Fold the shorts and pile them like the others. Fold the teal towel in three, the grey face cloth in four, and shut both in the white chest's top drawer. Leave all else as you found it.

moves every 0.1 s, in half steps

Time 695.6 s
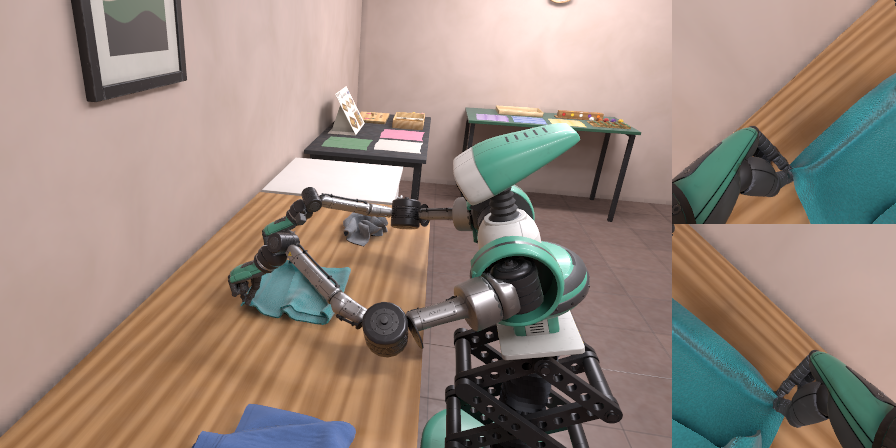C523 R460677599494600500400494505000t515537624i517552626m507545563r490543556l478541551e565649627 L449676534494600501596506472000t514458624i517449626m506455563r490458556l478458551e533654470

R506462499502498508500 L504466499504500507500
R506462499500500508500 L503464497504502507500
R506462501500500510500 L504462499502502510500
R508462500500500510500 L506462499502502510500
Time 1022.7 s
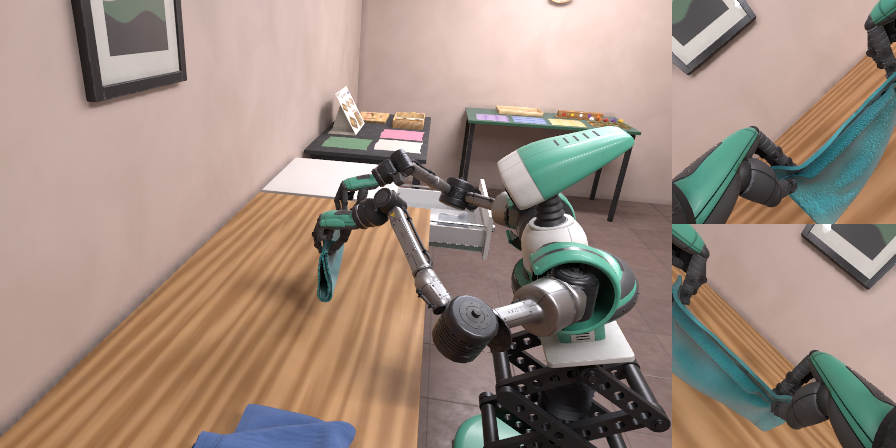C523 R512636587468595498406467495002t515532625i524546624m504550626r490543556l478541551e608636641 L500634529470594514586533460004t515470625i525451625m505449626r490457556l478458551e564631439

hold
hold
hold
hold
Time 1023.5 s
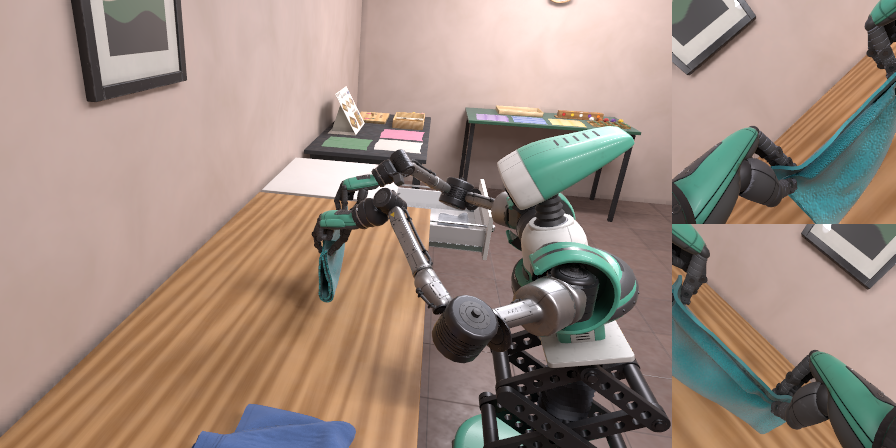C523 R512636587468595498406467495002t515532625i524546624m504550626r490543556l478541551e608636641 L500634529470594514586533460004t515470625i525451625m505449626r490457556l478458551e564631439

hold
hold
hold
hold
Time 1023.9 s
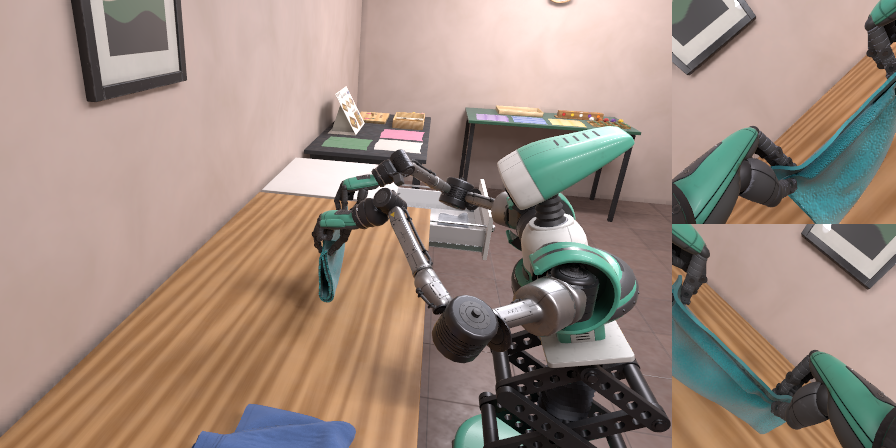C523 R512636587468595498406468495002t515532625i524546624m504550626r490543556l478541551e608636641 L500634529470594514586533460004t515470625i525451625m505449626r490457556l478458551e564631439

hold
hold
hold
hold
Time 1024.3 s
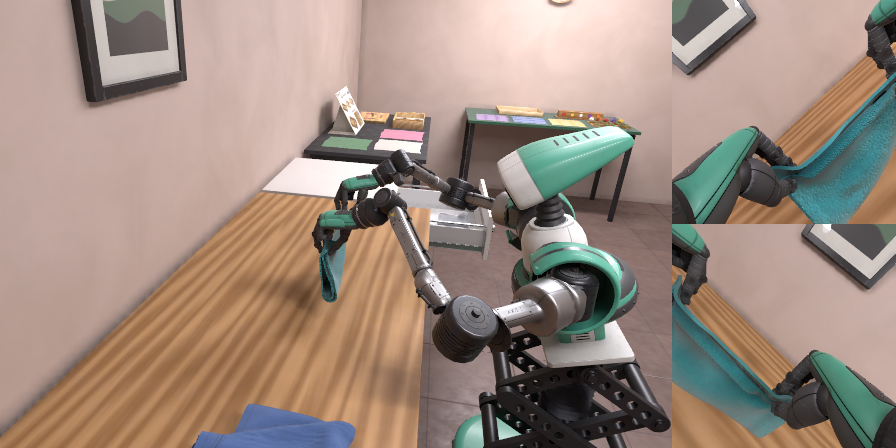C523 R512636587468595498406468495002t515532625i524546624m504550626r490543556l478541551e608636641 L500634529470594514586533460004t515470625i525451625m505449626r490457556l478458551e564631439

hold
hold
hold
R500498500
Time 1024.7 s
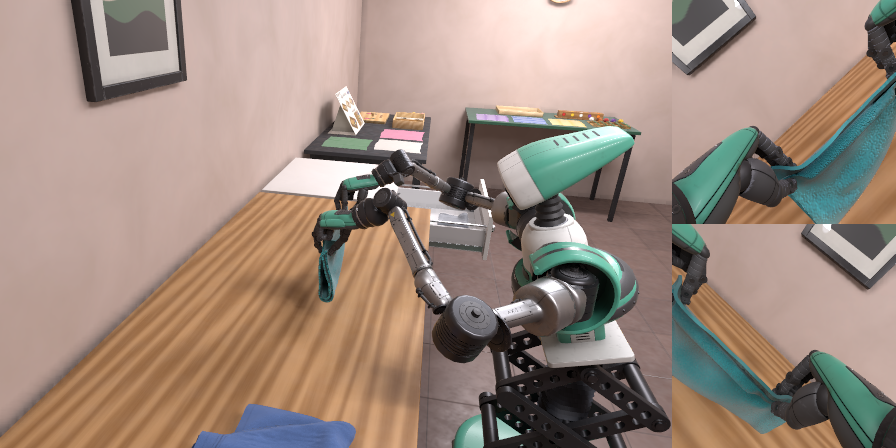C523 R512636587468595498406468495002t515532625i524546624m504550626r490543556l478541551e608636641 L500634529470594514586533460004t515470625i525451625m505449626r490457556l478458551e564631439

R500498498 L500498502
hold
hold
hold
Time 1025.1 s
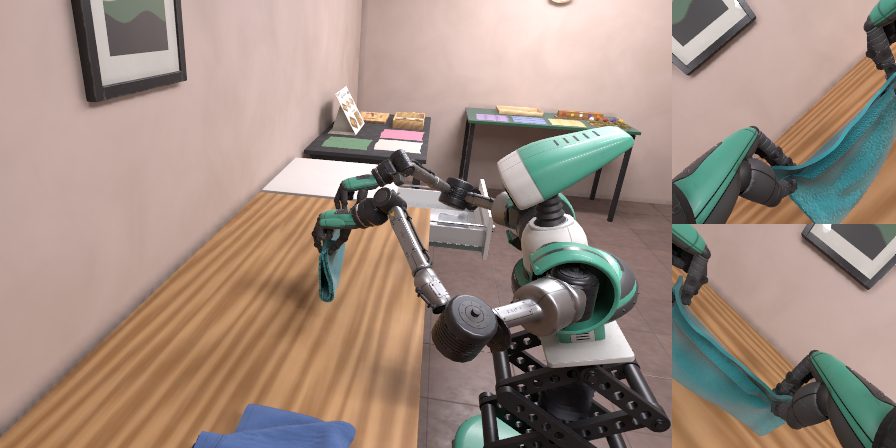C523 R512636587468595498406468496002t515532625i524546624m504550626r490543556l478541551e607636641 L500634529470594514586533460004t515470625i525451625m505449626r490457556l478458551e564631439

hold
hold
B499498500
B499494500
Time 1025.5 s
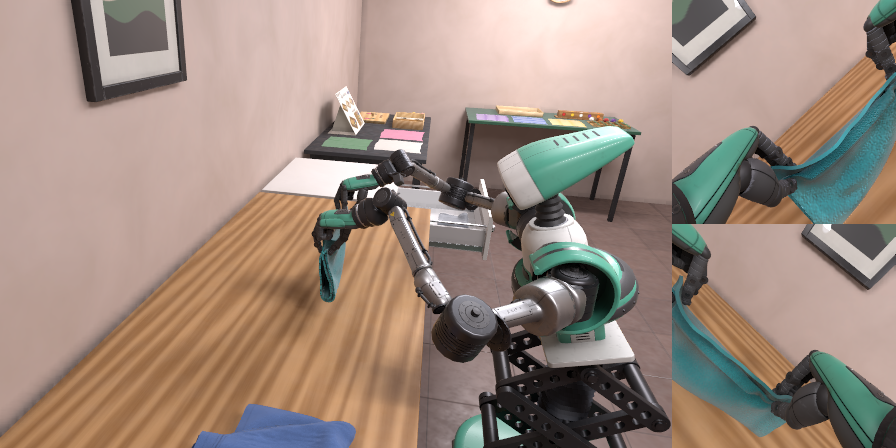C523 R512636587468595498406468495002t515532625i524546624m504550626r490543556l478541551e608636641 L500634529470594514586533460004t515470625i525451625m505449626r490457556l478458551e564631439

B498490500
B498486500
B497483500
B497479500
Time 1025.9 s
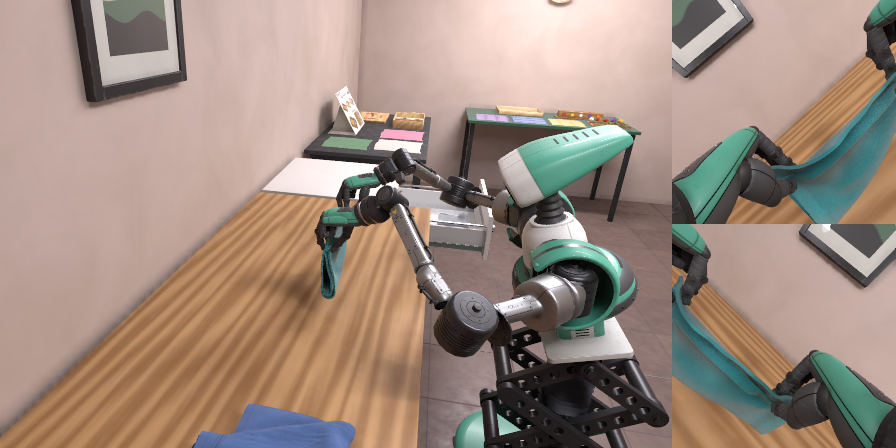C523 R514636592468595498406468495002t515532625i524546624m504550626r490543556l478541551e610636646 L502634534470594514586533460004t515470625i525451625m505449626r490457556l478458551e566631444

B496476500
B495472500
B494469501
B494465501
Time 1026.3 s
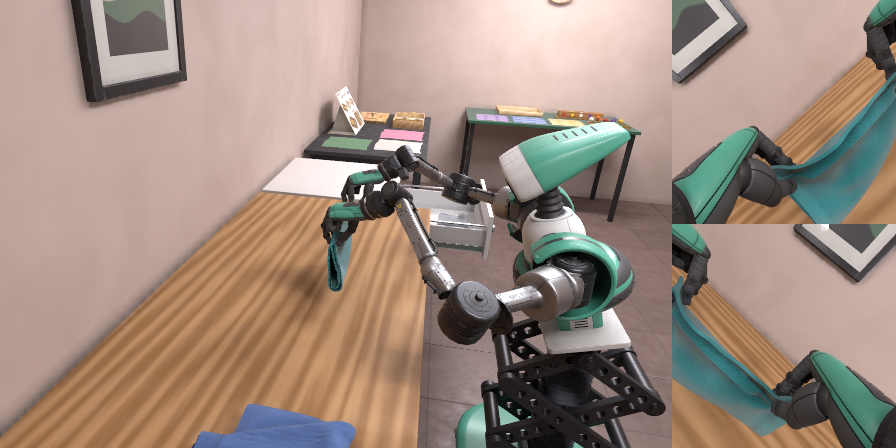C523 R518636602468595498406468495002t515532625i524546624m504550626r490543556l478541551e614636656 L506634544470594514586533460004t515470625i525451625m505449626r490457556l478458551e570631454

B493462500
B493458500
B492455500
B492452501
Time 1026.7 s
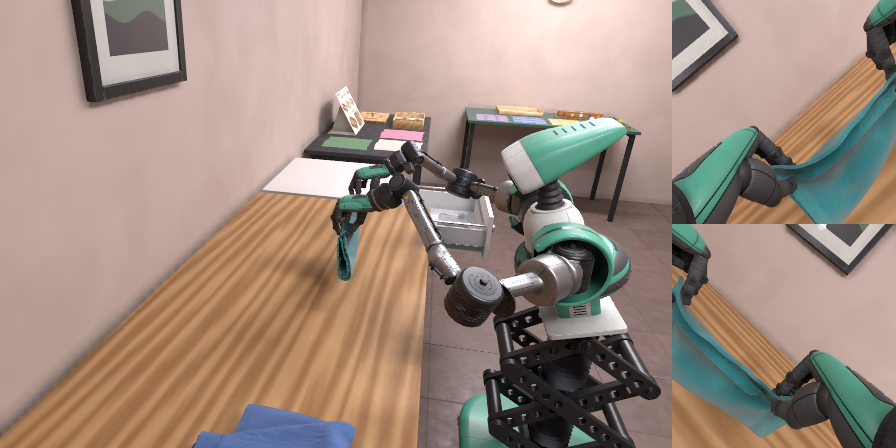C523 R524636617468595498406468495002t515532625i524546624m504550626r490543556l478541551e620636672 L513634559470594514586533460004t515470625i525451625m505449626r490457556l478458551e576631470

B491450500
B491448500
B490445500
B490442501
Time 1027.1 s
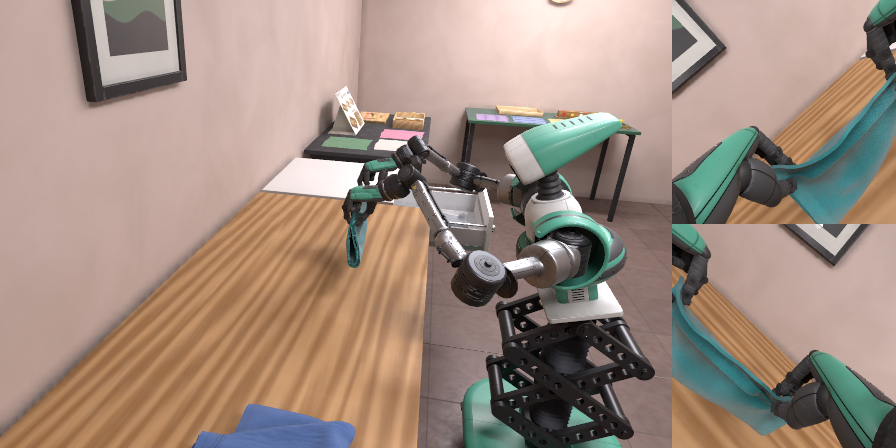C523 R532636637468595498406468495002t515532625i524546624m504550626r490543556l478541551e628636692 L521634579470594514586533460004t515470625i525451625m505449626r490457556l478458551e584631489

B489440501
B489438501
B489436500
B489434500
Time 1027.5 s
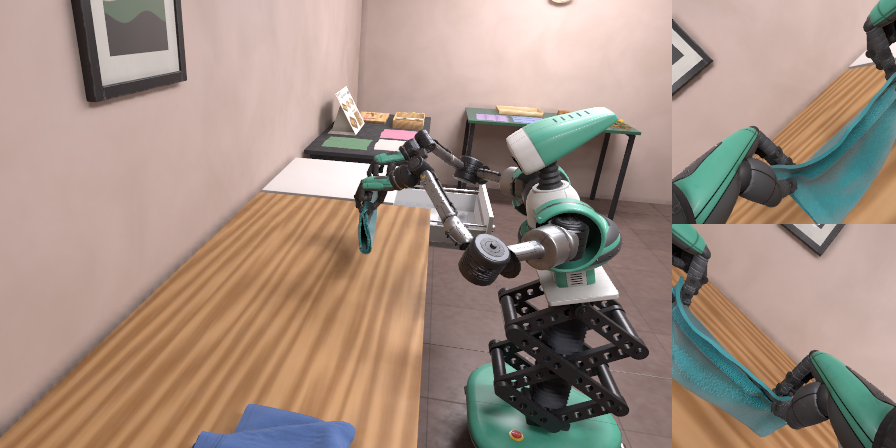C523 R542636660468595498406467495002t515532625i524546624m504550626r490543556l478541551e637636715 L530634602470594514586533461004t515470625i525451625m505449626r490457556l478458551e594631513

B488433500
B488432501
R502498500 B488431501
B488430501
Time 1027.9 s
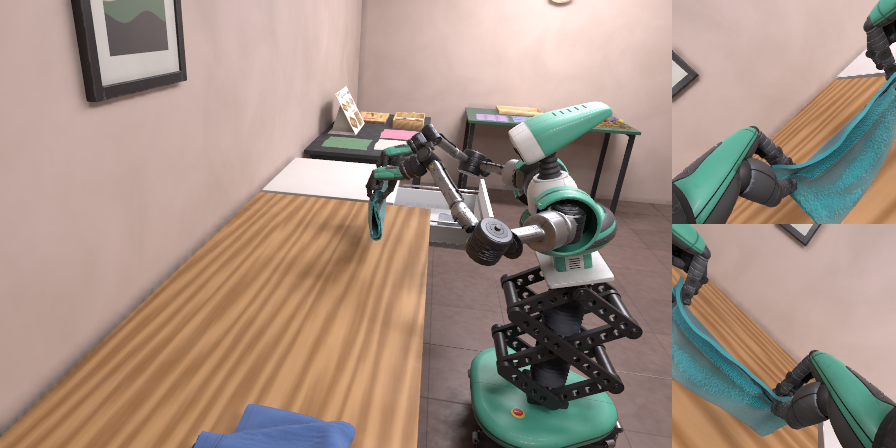C523 R550636683468595498406467495002t515532625i524546624m504550626r490543556l478541551e647636741 L539634625470594514586533461004t515470625i525451625m505449626r490457556l478458551e604631538

L500500500 B487429501
B487428500
B487427500
B488427500
